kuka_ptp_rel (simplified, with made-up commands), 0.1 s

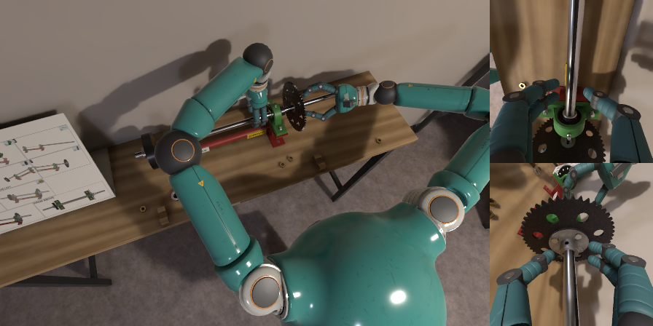R joints 133 97 -111 119 11 21 117, 538 -133 120, 38 88 -29, 63 -1 77, 50, tips 0 -34 145, 12 33 146, -12 33 146. L joints 147 49 -97 80 -60 88 59, 550 55 128, 0 -1 -100, 100 0 0, 36, tips 0 27 145, 12 -26 146, -12 -26 146. Torso joints 332. Base. Camera 100 266 841, 39 -16 -91, -35 -94 1

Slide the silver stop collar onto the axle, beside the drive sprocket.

R: PTP_REL {A1 5.58, A2 0.20, A3 -2.58, A4 -2.12, A5 -7.61, A6 5.25, A7 8.63}
R: GRIP(52.7)
L: PTP_REL {A1 0.95, A2 -0.34, A3 0.62, A4 -1.77, A5 0.57, A6 1.86, A7 -0.65}
L: GRIP(39.8)
